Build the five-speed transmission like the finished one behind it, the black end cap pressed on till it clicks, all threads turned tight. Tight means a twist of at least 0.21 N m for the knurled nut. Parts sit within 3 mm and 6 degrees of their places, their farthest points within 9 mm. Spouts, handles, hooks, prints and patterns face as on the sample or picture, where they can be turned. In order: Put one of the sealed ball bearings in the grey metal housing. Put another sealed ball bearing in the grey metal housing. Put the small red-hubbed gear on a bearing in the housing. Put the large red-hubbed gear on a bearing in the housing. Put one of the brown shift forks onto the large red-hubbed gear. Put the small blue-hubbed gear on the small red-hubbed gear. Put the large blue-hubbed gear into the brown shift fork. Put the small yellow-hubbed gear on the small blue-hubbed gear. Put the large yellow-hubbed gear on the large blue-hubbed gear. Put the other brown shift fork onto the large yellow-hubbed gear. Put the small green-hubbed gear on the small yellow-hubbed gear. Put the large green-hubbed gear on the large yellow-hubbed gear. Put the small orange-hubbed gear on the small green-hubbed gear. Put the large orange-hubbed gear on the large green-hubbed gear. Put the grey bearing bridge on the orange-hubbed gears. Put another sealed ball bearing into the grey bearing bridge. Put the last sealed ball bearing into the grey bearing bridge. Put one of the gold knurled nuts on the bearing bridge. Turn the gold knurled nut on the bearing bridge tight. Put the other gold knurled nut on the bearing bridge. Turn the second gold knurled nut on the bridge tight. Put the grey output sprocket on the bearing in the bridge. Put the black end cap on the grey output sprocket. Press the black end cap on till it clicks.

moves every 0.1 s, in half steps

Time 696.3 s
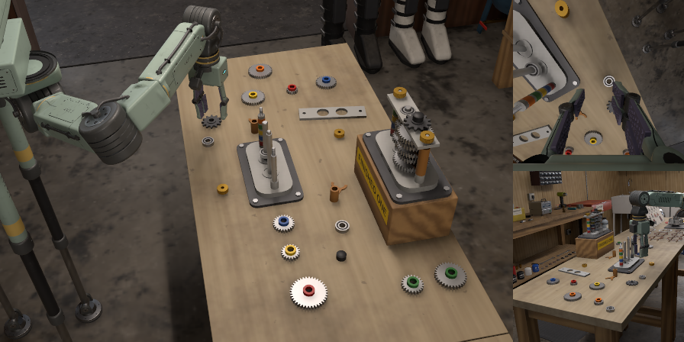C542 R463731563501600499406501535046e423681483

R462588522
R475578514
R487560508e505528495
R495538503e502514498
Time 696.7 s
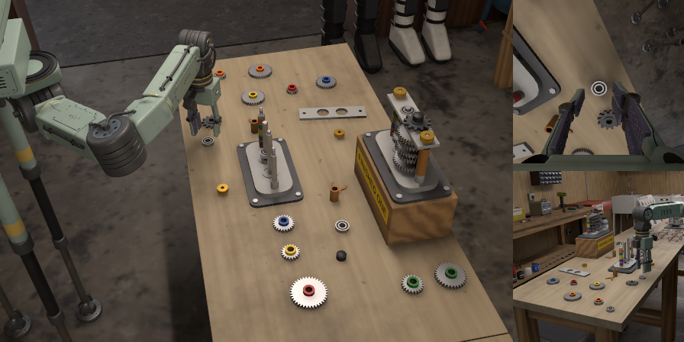C542 R458746566500600500406500535046e425689482

R500516502
hold
R500500500
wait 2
R500506500
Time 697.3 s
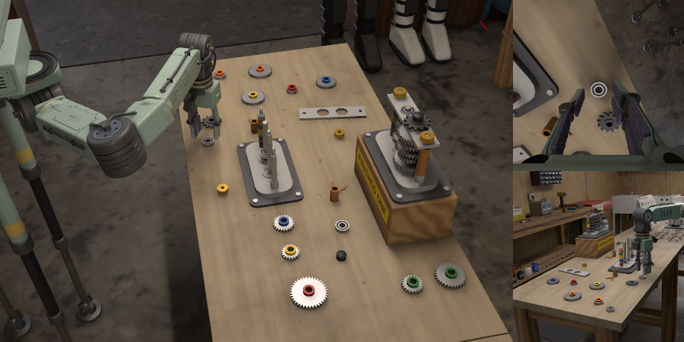C542 R458747566500600500406500535046e425689482

R502514502
R502524502
R500532502
R500528502
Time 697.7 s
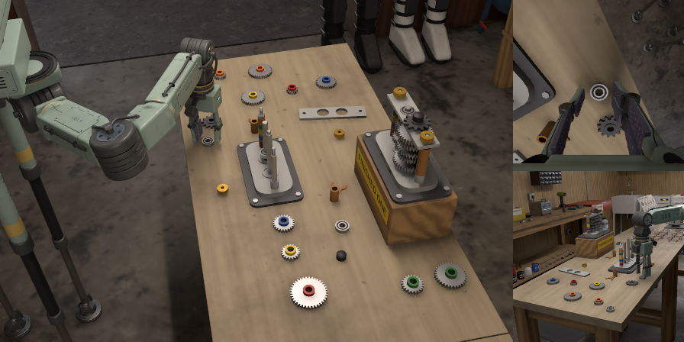C542 R459752566500600500406500535046e425692482

R500520500
hold
hold
R500500500500500500474
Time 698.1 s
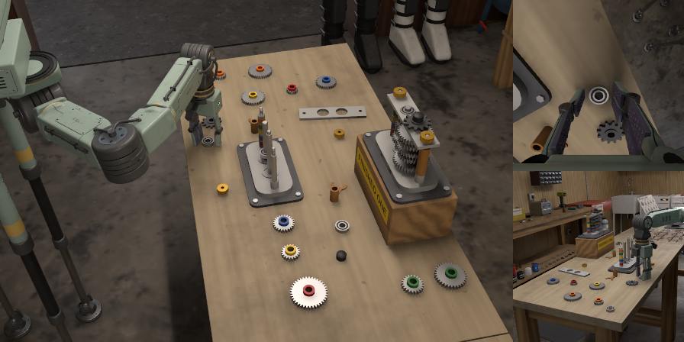C542 R459754566500600500406500534046e426693482

hold
hold
hold
hold
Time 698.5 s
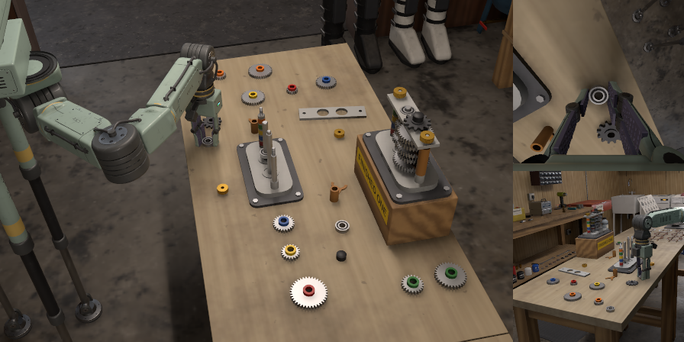C542 R459754566500600500406500534031e426693482

hold
hold
hold
R500498500
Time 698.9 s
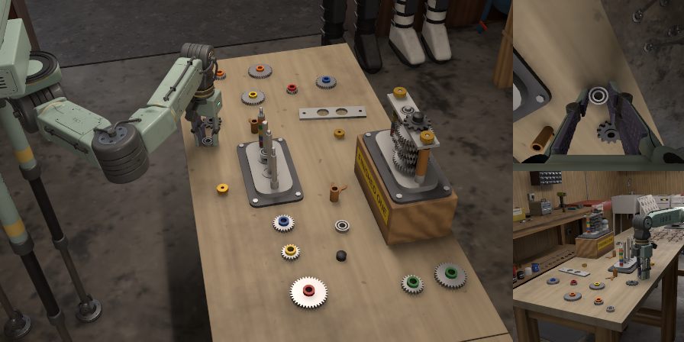C542 R459754566500600500406500534030e426693482

R500488500
R500472498e496484499
R503446494e490472496
R506424487e485462496
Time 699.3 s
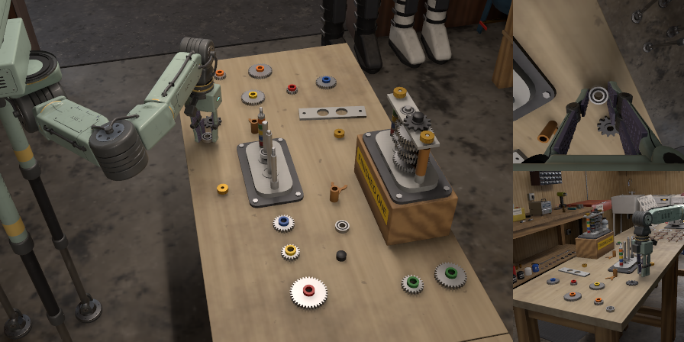C542 R459748566500600500406500534030e425690482

R510408475e477458492
R517402460e472462487
R523406447e468468485
R526414437e468474485
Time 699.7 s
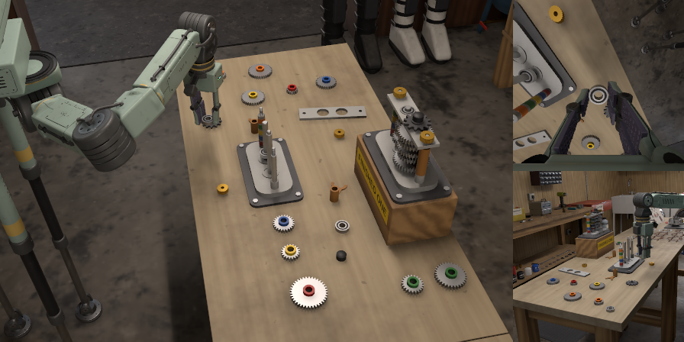C542 R462729558500600500406500534030e419682480

R532426428e468482483
R535434419e468486483
R535454419e472492483
R532470424e476498484
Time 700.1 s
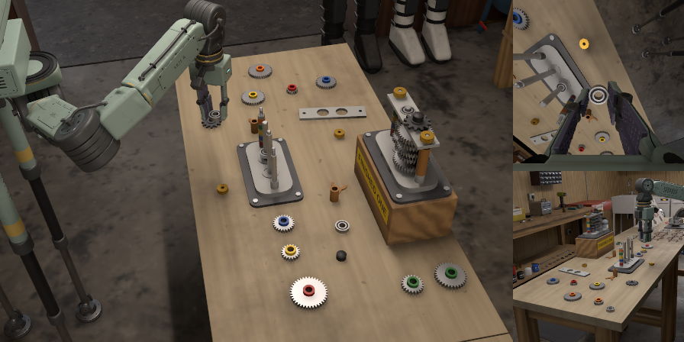C542 R469715542500600501406500534030e413679476

R526486441e475486490
R516496464e476474496
R507498483e484478499
Re492492499
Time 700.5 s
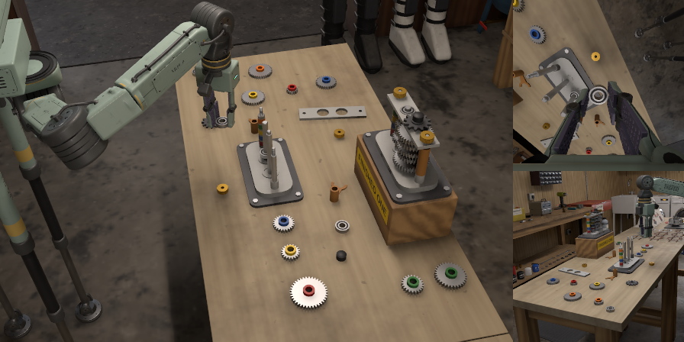C542 R472713533500600500406500534030e408676475

hold
hold
B501500500
B509497500
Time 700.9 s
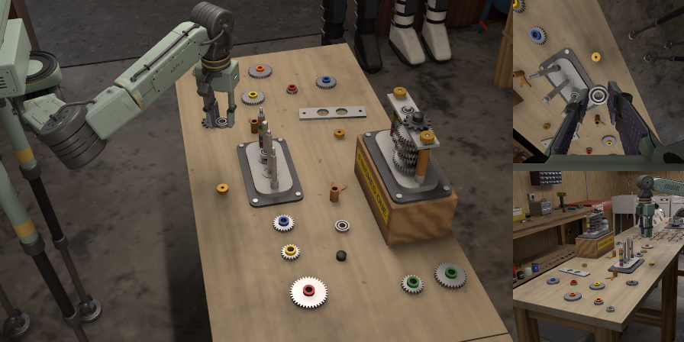C542 R473713533500600500406500534030e408676474

B523492500
R504504499 B538487500
B548485500
B548485501
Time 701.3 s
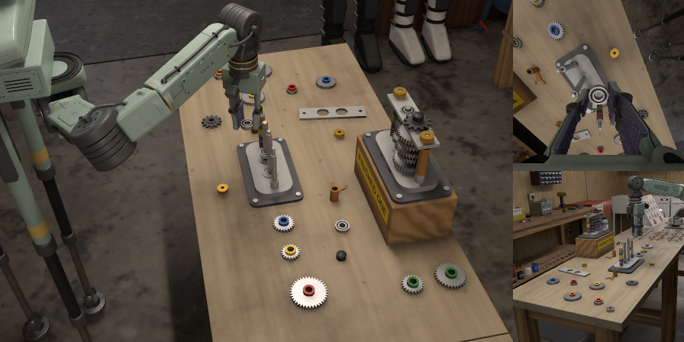C542 R490713531500600500406500534030e422676472

B540487501
B526491500
hold
hold
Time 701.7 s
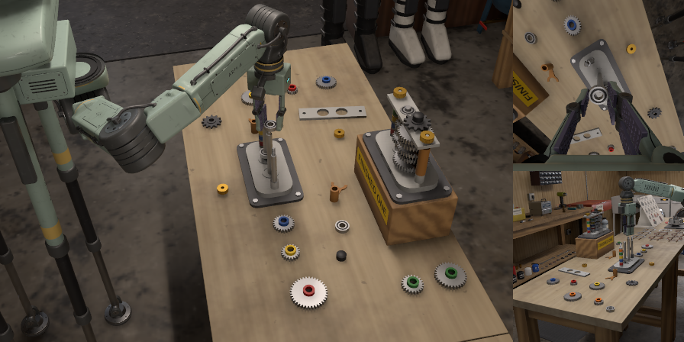C542 R500713529500600500406500534030e435676471

hold
hold
hold
hold
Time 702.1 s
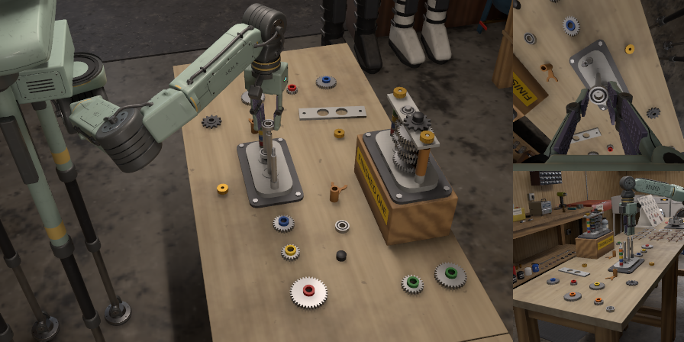C542 R499713530500600500406500534030e434676471

R500506500
R502514500
R502520500
R500522500
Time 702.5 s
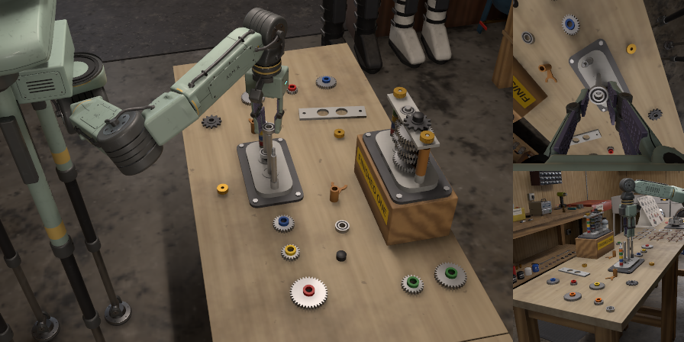C542 R499716530500600500406500534030e435677471

R500522500
R500522500
R500518500
R500514500500500500510
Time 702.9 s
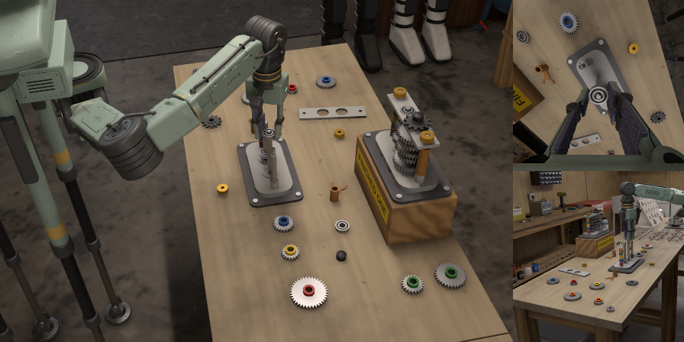C542 R499720530500600500406500534030e435680470

R500508500500500500507
R500504500
hold
R500498500
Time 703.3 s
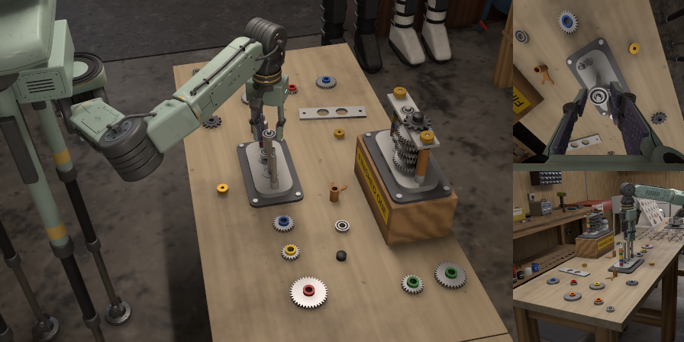C542 R499721530500600500406500535037e435680469

R500490500
R500484500e497486504
R500486500
R500492500
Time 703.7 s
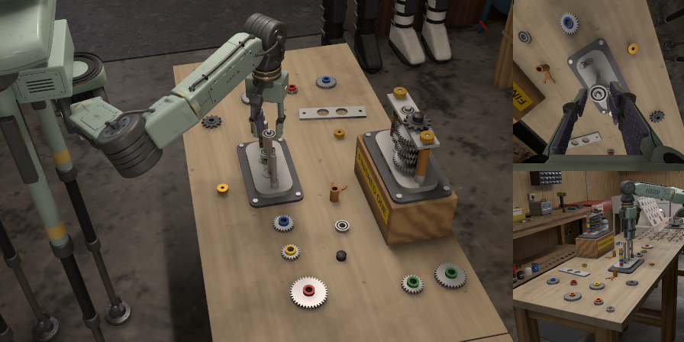C542 R499718530500600500406500534037e435678470

hold
hold
R500500500500500500481
hold
hold
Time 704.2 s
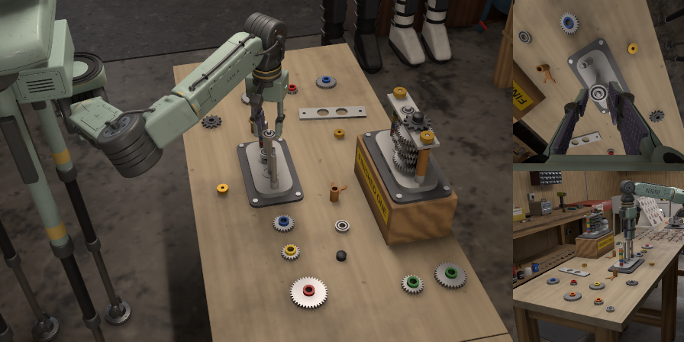C542 R499718530500600500406500534031e435678470

hold
hold
hold
R500502500
R500510500
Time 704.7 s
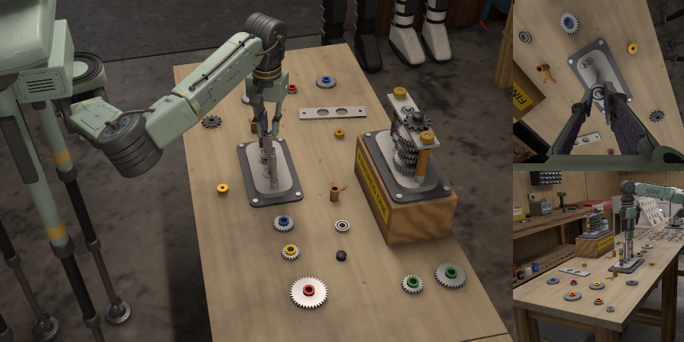C542 R499718530500600500406500534018e435678470

R500520500
R500530500
R500544500
R500554500
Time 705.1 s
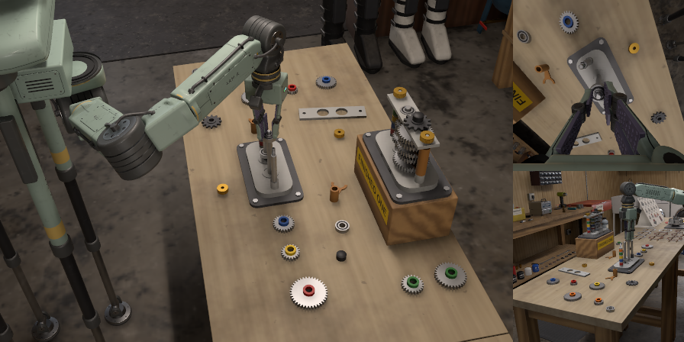C542 R499720530501600500406501535018e435680469

R500558500
R500562500e501522494
R500568500e499524492
R502572500e500532490
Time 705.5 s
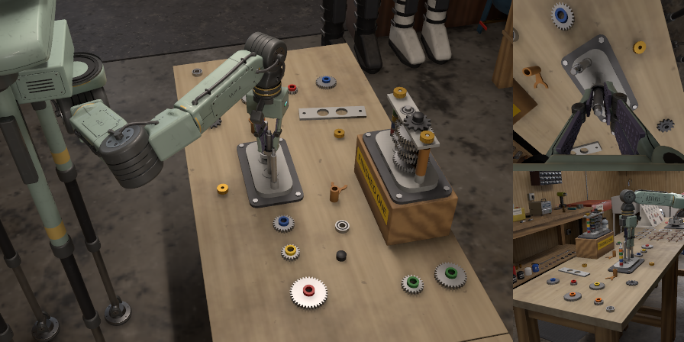C542 R499731530500600500406500534018e435684468

R500564500e501530492
R500548500
R500532500
R500514500
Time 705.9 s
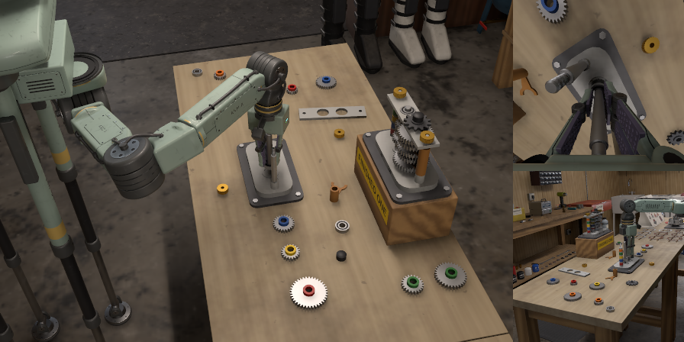C542 R499741530500600500406500534018e435689467

hold
hold
R500488498500500500508
R500472498
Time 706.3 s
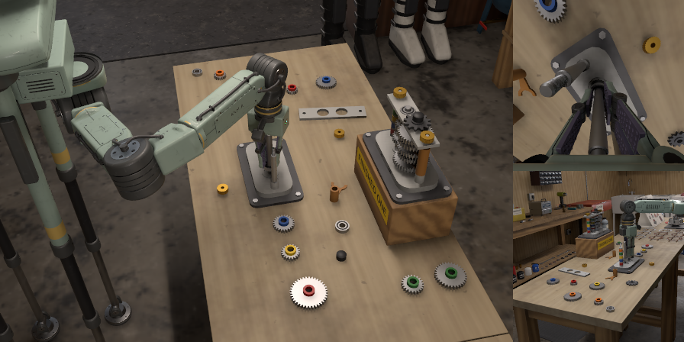C542 R499741530500600500406500534019e435689467

R500446500
R500424502e498462510
R500408500e498450514
R500408500e499454516
